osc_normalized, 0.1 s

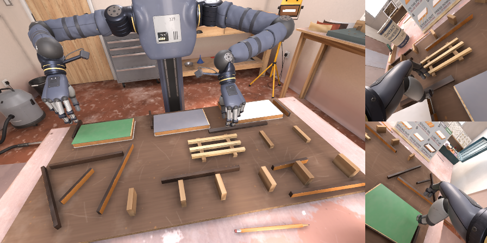R 481 -379 158, 0 0 -100, 99 12 0, 59, tips 15 9 124, 23 82 125, 6 85 125, -10 40 66, -21 39 60. L 526 170 70, 0 0 -100, -100 -7 0, 36, tips 15 -21 124, 24 -72 125, 6 -72 126, -10 -40 66, -22 -39 59. Base. Camera 1009 -45 482, -78 7 -63, 14 99 -6

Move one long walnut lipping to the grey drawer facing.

[0.020, -0.079, -0.005, 0.004, -0.001, -0.050, 0.18, 0.000, 0.010, 0.000, 0.000, -0.023, -0.001, 0.000, -0.024, 0.000, 0.000, 0.000, 0.000, 0.000, 0.000, 0.000, -0.008, 0.018, -0.044, 0.008, 0.009, -0.015, 0.25, 0.000, 0.000, 0.000, 0.000, 0.000, 0.000, 0.000, 0.000, 0.000, 0.000, 0.000, 0.000, 0.000, 0.000, 0.000, 0.000, 0.000, 0.000]
